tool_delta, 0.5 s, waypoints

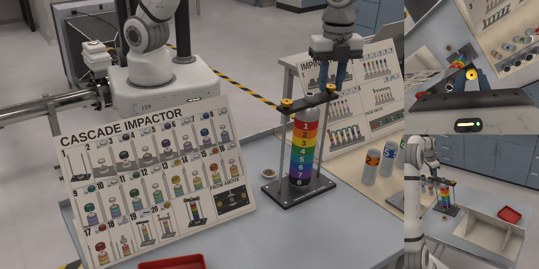R 299 398 896, 0 100 -1, 100 0 4, 27. Base. Camera 683, -2 51 86, 100 3 0

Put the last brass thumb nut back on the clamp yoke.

R500500500499500639473 B500500500
